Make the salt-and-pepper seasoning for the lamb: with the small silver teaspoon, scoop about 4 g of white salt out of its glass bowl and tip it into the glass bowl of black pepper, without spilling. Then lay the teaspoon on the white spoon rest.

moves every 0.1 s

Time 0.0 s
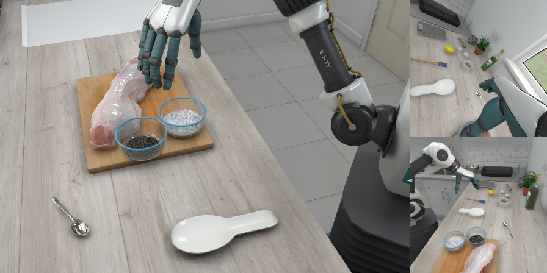C540 R494590407500600500454500411096t515488623i521606624m504606625r487607622l472604602e556580475

R502498501
hold
Ri501500500r500489501l500498501
Ri502500500m501500500r500458494l502476507
Ri502500500m502500500r502437467l506446496
Rm502500500r503451448l507440468
Rl505463455
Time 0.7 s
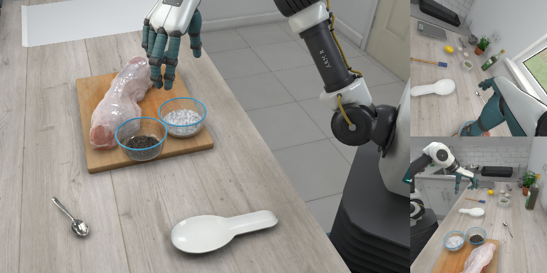C540 R494590407500600500454500411096t515488623i523605624m506606625r489542589l477548596e556580475

Rl501490466
Rl500500486
Rt500501500i500499500m500499500r500501495l500501494
R495503496t500512501i500485501m500488500
R484511490501500499500r500500497
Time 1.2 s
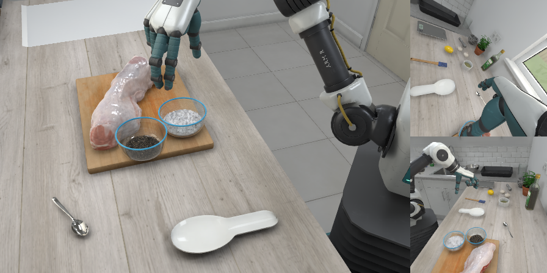C540 R494591407500600500454500411095t515491624i523600625m506603625r490541567l478539560e556580475

R472522483503501498500t500514501i501488500m500488500
R463530479504502497500t500512500i501489500m500488500
R459536479503503497500t500513500i500488500m500488500
R457539481503503496500t500512500i500488500m500488500
R457541483502504496500t500511500i500488500m500488500
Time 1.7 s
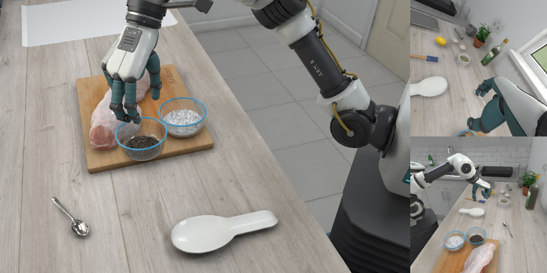C540 R475607398506600505451508413053t515513624i524579625m506582625r490540566l479539560e544582461

R457543484502506497500t500510500i500488500m500488500
R456542485500508497500t500509500i500495500m500488500
R454541485498511497500t500508500i500495500m500495500
R453537484497513499500t500503500m500496500
R454534485496514501500i500499500m500499500
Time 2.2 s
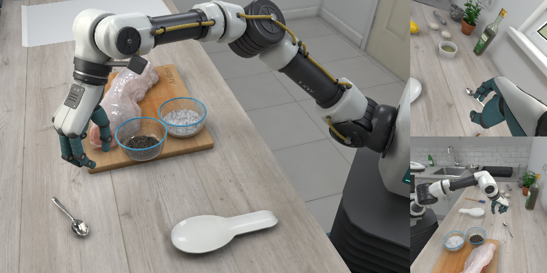C540 R451629389514599503439511422027t515525625i524567626m506568626r490540566l479539560e530590441

R458527487496514504500t500507498i499496499m500494498r500500499l500500499
R465521490496512505500t500502500i500499500m500499500r499500500
R479511493497508504500t501508498i500496499m500497499r500500499
R492503497t500498501i500502501m500502501r500500501l501500500
Ri500502500
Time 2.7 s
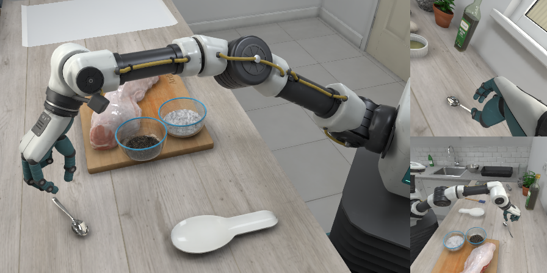C540 R435639384509600496426504433018t516531623i524564625m506564625r490540566l479539559e524599427

hold
hold
hold
hold
R505499501
R506498501
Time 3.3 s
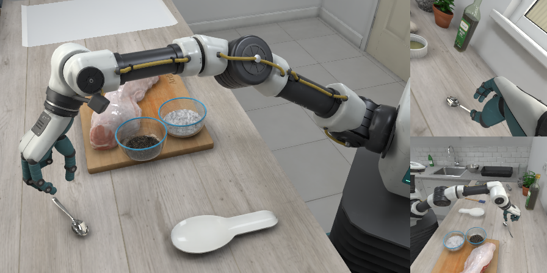C540 R436639384509600496426504433024t515527625i524566625m506566625r490540567l479539559e524599427

R506497502
hold
hold
hold
R503508498
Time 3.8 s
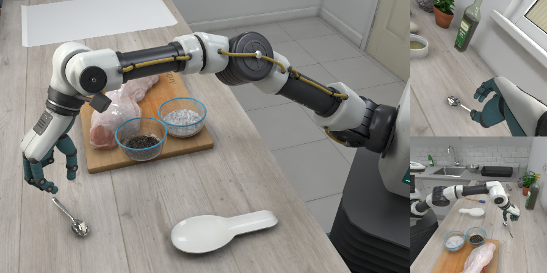C540 R436638385509600496426504433024t515527625i524566625m506566625r490540567l479539559e525598428

R504518496
R505529495500499500500
R505532495
R505529497500499500500
R504520499r500500499
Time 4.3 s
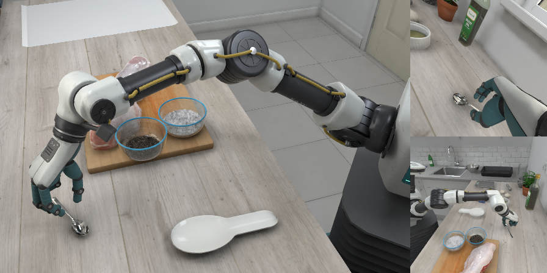C540 R437653382509600496427504432024t515527625i524566625m506566625r490540567l479539559e523599433

R503510500
hold
hold
hold
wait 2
R503497502
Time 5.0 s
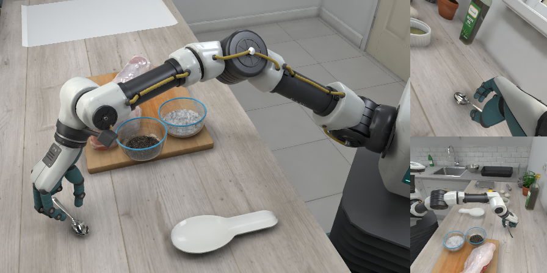C540 R437655382509600496427504432024t515527625i524566625m506566625r490540566l479539559e523600434

hold
hold
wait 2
R502501501
R502503501
R503504501
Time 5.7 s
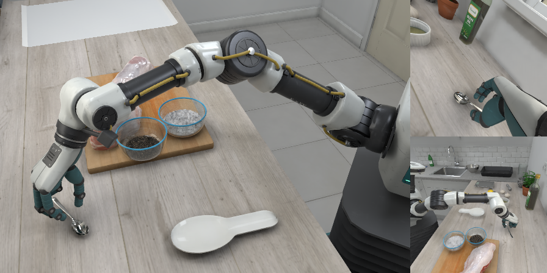C540 R437656382509600496427504432024t515527625i524566625m506566625r490540566l479539559e523600434

R503503501
R503503501
R503504501
R503504501
R503503501
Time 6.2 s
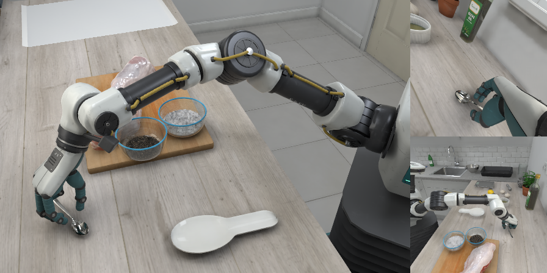C540 R437658382509600496427504432024t515527625i524566625m506566625r490540566l479539559e522601435

R503503501
R503504501
R503504501
R503503501
R503498501
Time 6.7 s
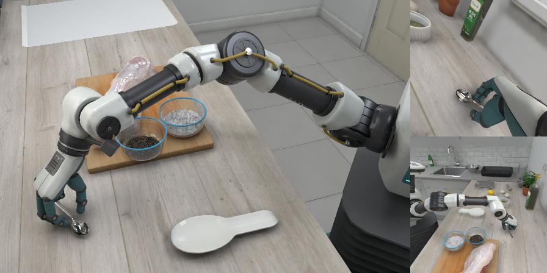C540 R437660382509600496427504432024t515527625i524566625m506566625r490540566l479539559e522602436

hold
hold
Rm501501500
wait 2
R502497500499499501500t500502499
R501497498499498501500t500504499i500499500m499499500r500501499l500500499
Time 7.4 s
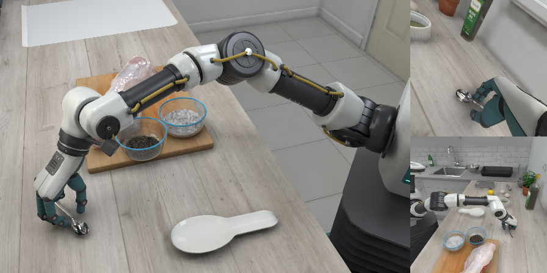C540 R437660382509600496427504431024t515528624i524566625m507566625r490540566l479539559e522602436

Rt500504499r500501498l500501498
Rr500500497
Rt500502500i500496500m500496500r500500501l500500501
Rt500502501
Rt500498501i500501500m500501500
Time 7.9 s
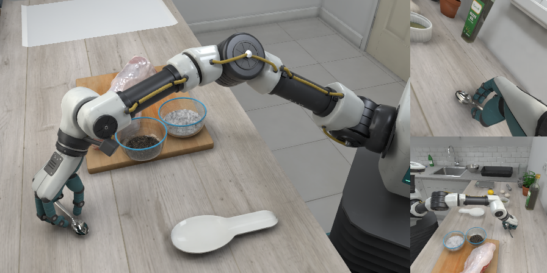C540 R436660381508600496428503430016t515532624i524563625m506563625r490540565l479539559e522602434

Rt500502500i500499500m500499500r500500499l501500500
Rt500499500i500501500m500501500r500500501l500500501
Rt500503499i500498500m500498500r500500499l500500499
Rr500500498
Rr500500497l500500498
Rl500500498
Rt500501500
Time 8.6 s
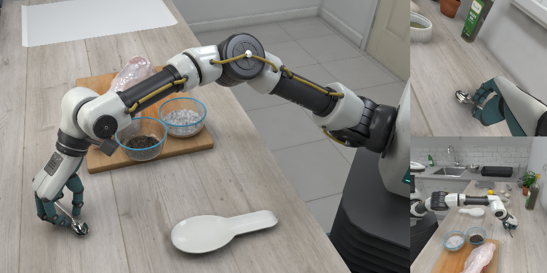C540 R436660381508600496428503430013t515534623i524562625m506562625r490540563l478539557e522602434

Rr500501499
hold
Rm500499500
Rt500499500r500499504l501500503
Rt500501500i500499500r500499502l501500501
Rr499500500
Rt500501500r500501498l500501498
Rt500502501i500496500m500496500r500500502l500500502
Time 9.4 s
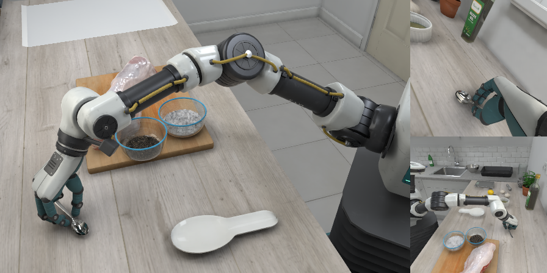C540 R436660381508600496428503430011t515536623i524561625m506561625r490541563l479540557e522602434

hold
Rt500503500i500495500m500496500
Rt499504500i500495500m500496500
Rt499504500i500495500m500496500
Rt500500499i500499500m501500500
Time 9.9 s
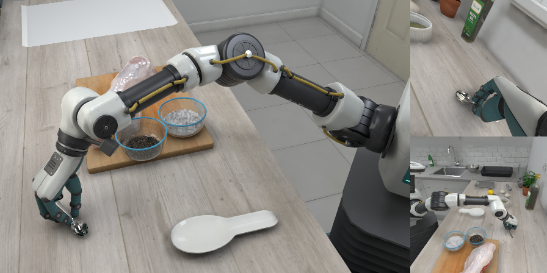C540 R436660381508600496428503430003t515537625i524555626m506555626r490540566l479539560e522602434

Rt501503498i499499499m500500499r500500499l500500499
R502499501r500500497l500500498
Rt500505499i500498499m500497499l500500497
Rr500500497
hold
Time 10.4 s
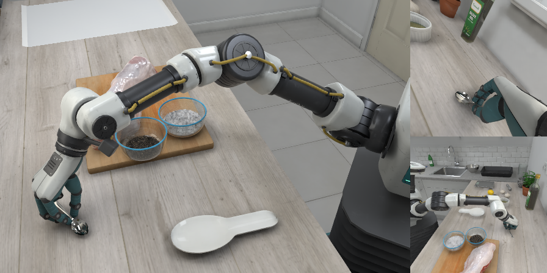C540 R436660381508600496428503430002t515538624i524555625m507556625r490540563l478539557e522602434

hold
R503495501
R503491501
R503484501
R504479502501500500500
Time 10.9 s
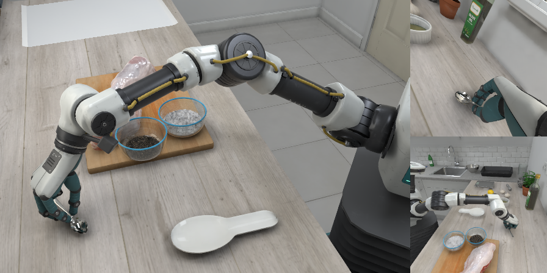C540 R436657381508600496428503430002t515538624i524555625m507556625r490540562l478539557e522601434

R505472503503501500500
R508467504505503500500
R515464509509506499500
R523466516513510498500
R530468524515515496500
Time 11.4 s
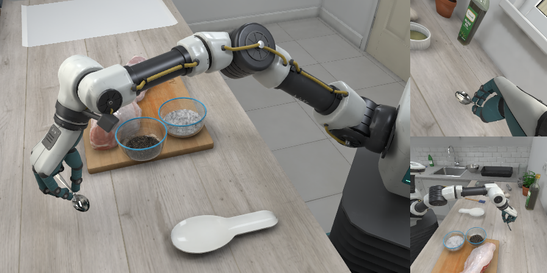C540 R441643385510599507423512437002t515538624i524555625m507556625r490540562l478539557e527594433

R535472530516519495500
R537477535515521496500t501504499
R537481539514523496500
R535484542512524498500
R533486543512524500500
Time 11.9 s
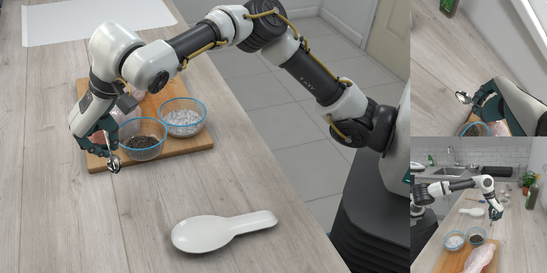C540 R458631403522594524408528474002t516538624i524555625m507555625r490540562l478539557e533588449

R530487543511524502500
R526489541510523504500
R520491535508519505500
R515493527506515505500
R509496516504509503500
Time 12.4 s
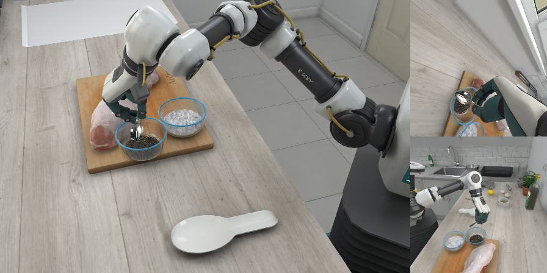C540 R469626422525592529403522512002t516538624i524555625m507555625r490540562l478539557e534593466

hold
hold
hold
hold
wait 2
R501499501
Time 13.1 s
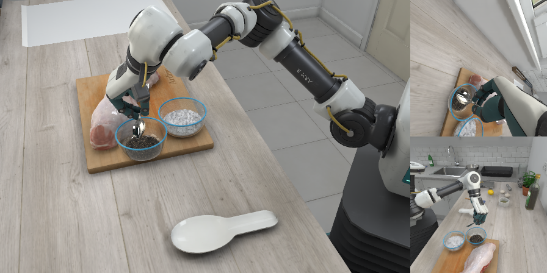C540 R470626423525592530404521516002t516538624i524555625m507555625r490540562l478539557e534594466

hold
hold
R501498500
hold
hold
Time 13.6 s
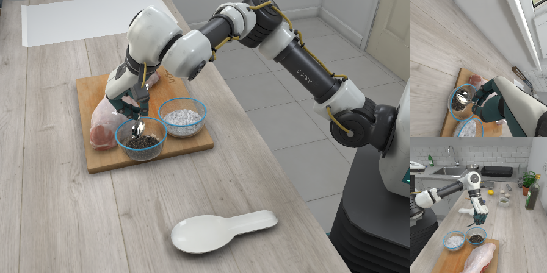C540 R470627423525592530404521515002t516538624i524555625m507555625r490540562l478539557e534594466

hold
hold
Re497500500
R502499500
Re496498502
Re495497503
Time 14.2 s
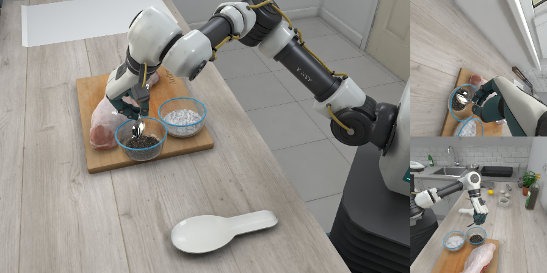C540 R470627423525592530404521515002t516538624i524555625m507555625r490540562l478539557e534594467

Re495495504
Re494496503
R501500500e494495503
Re494494504
Re494494504
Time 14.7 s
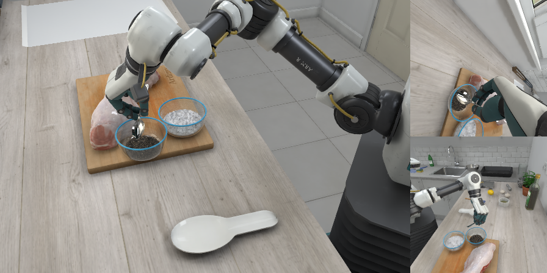C540 R470627423525592530404521515002t516538624i524555625m507555625r490540562l478539557e532590469

Re494494504
Re494492504
Re494491505
Re494491505
Re494491504
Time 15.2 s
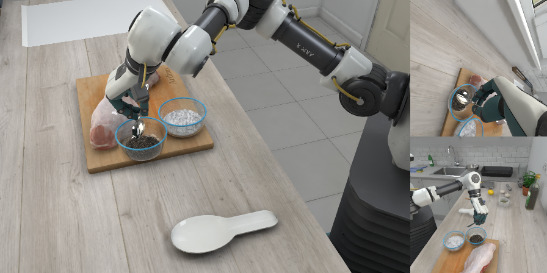C540 R470627423525592530404521515002t516538624i524555625m507555625r490540562l478539557e529585472

Re495490504
Re495489504
Re495488503
Re496488503
Re496488502
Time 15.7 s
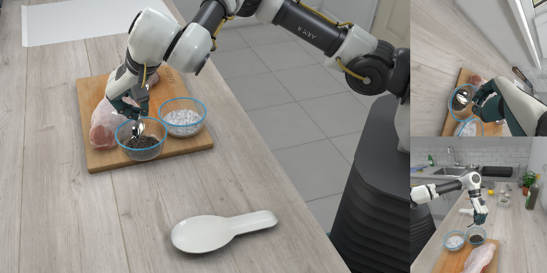C540 R470627423525592530404521515002t516538624i524555625m507555625r490540562l478539557e528578474

Re497487502
Re497487502
Re497487501
Re498487501
Re498486501
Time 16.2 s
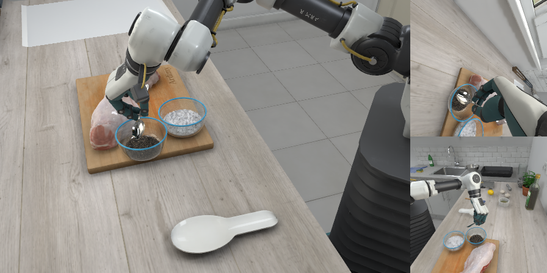C540 R470627423525592530404521515002t516538624i524555625m507555625r490540562l478539557e527570474

Re498485500
Re498484499
Re498484499
Re498483498
Re498483498
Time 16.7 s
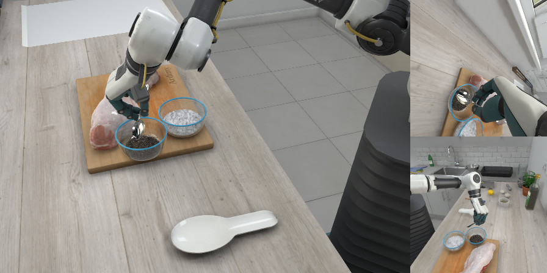C540 R470627423525592530404521515002t516538624i524555625m507555625r490540562l478539557e526561473

Re498483497
Re498483497
Re498483496
Re499482496
Re498481494
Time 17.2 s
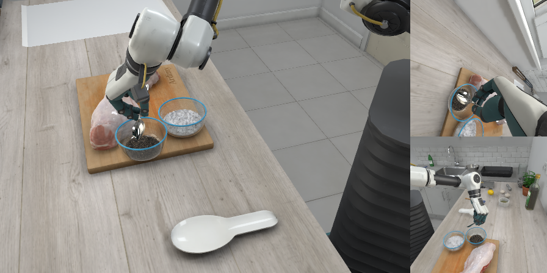C540 R470627423525592530404521515002t516538624i524555625m507555625r490540562l478539557e526552471

R502497501e498481494
Re498480493
Re498479491
Re498481490
Re498485491
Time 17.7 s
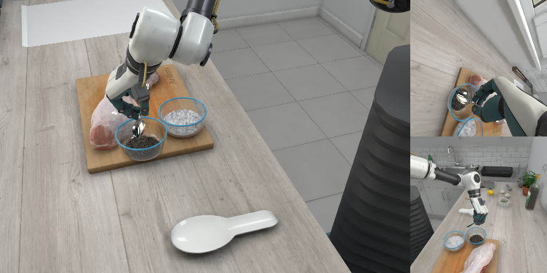C540 R470626423525592530404521515002t516538624i524555625m507555625r490540562l478539557e525541467

Re498488493
R501498500e499490494
Re499491494
Re499493495
hold
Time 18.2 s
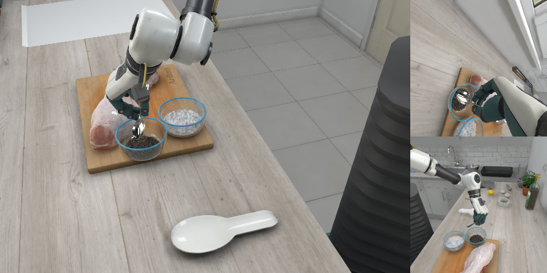C540 R470627423525592530404521515002t516538624i524555625m507555625r490540562l478539557e524535464

R501497500e499496497
Re499496497
hold
hold
R502498500
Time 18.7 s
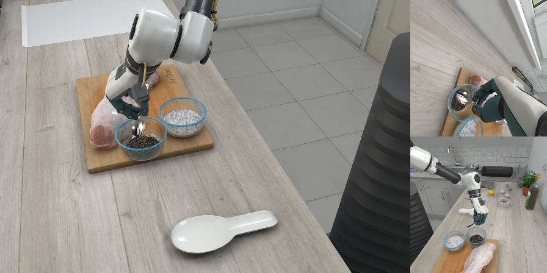C540 R470627423525592530404521515002t516538624i524555625m507555625r490540562l478539557e524533462

hold
hold
R510496506502505500500
R518495513505511501500
R525495521508517501500
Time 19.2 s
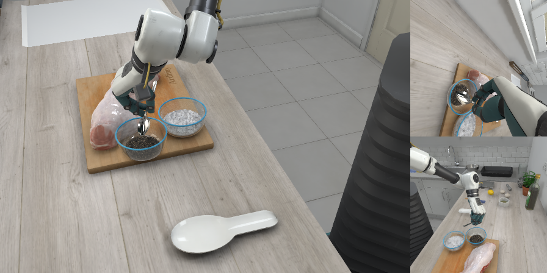C540 R474626426527591531405520526002t516538624i524555625m507555625r490540562l478539557e524534464

R529494526511520501500
R531495530512522500500
R531497532513522500500
R530499533514522499500
R530502534514523497500
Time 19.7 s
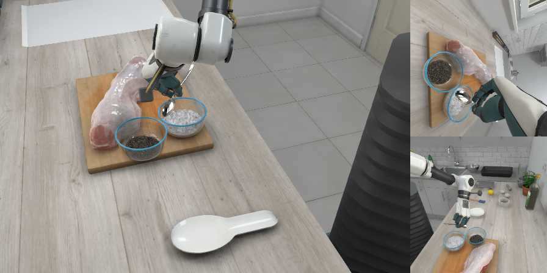C540 R489625442540584537422510562002t516538624i524555625m507555625r490540562l478539557e524537469

R529505534514522497500
R528508532514521497500
R524508527512517497500
R519507522510514498500
R512503513506508499500
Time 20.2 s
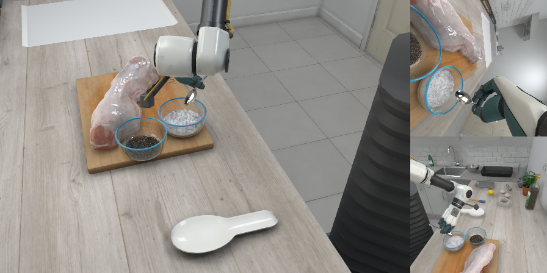C540 R501629456555574538445499583002t516538624i524555625m507555625r490540562l478539557e523542471

hold
hold
hold
hold
hold
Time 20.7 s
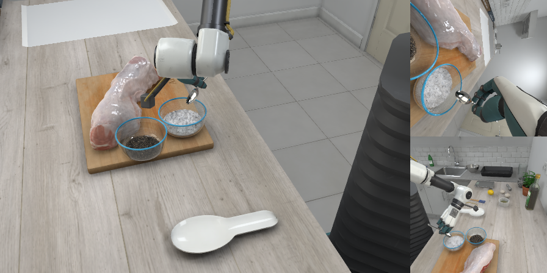C540 R502629456556574538446498584002t516538624i524555625m507555625r490540562l478539557e523542471

R501498499
hold
R501498499
hold
hold
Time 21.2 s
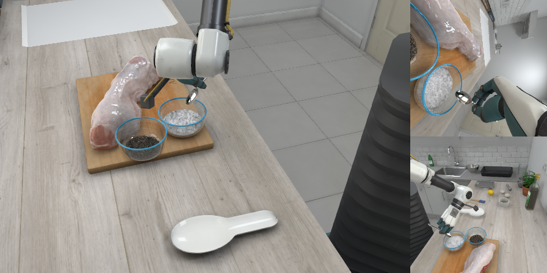C540 R502629456556574538446498584002t516538624i524555625m507555625r490540562l478539557e523542470

R500505501501499499500
R499512501502497498500
R497518500502496497500
R497520499502495496500
R497519499501495497500
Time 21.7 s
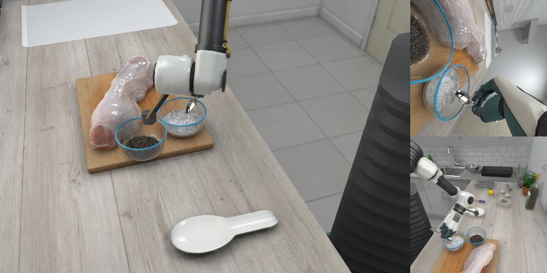C540 R500637456557569544441498580002t516538624i524555625m507555625r490540562l478539557e522539457

R497516498501496498500
R497511498500497500500
R498508498499497501500
R498506499
R498505499498499503500
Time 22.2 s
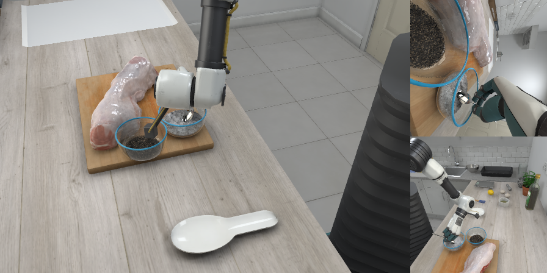C540 R498643455555569546437499578002t516538624i524555625m507555625r490540562l478539557e522541447

R498503498496501505500
R499502497495502507500
R498501498495502507500
R498501498495502508500
R498501497494502508500
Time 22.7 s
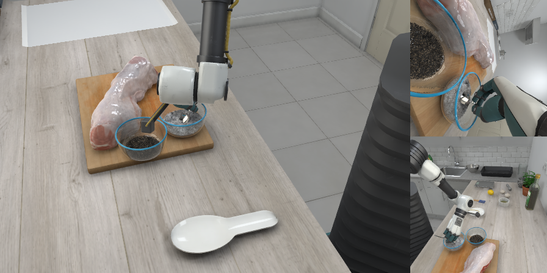C540 R496646454548579538439498580002t516538624i524555625m507555625r490540562l478539557e522541452

R498501496494501508500
R497500496494501508500
R497500497495502508500
R498499497495503508500
R500497496495504508500
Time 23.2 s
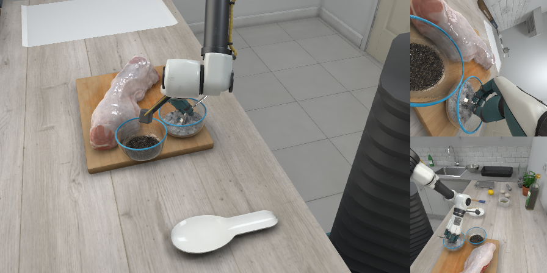C540 R494647452537588529442497582002t516538624i524555625m507555625r490540562l478539557e522543462

R502495496496505508500
R503494497496507507500
R504494497497508507500
R505494497497509507500
R505493496498510507500
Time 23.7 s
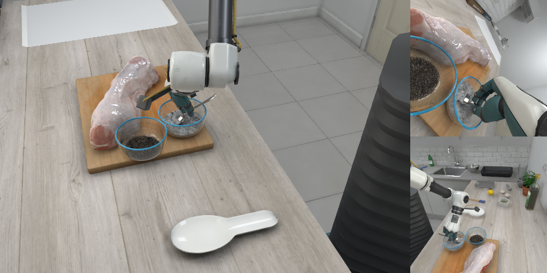C540 R495645450528594519454496589002t516538624i524555625m507555625r490540562l478539557e523546471

R506492496497510507500
R506491495498511508500
R506490494498511508500
R504487493498511508500
R504487492498510508500
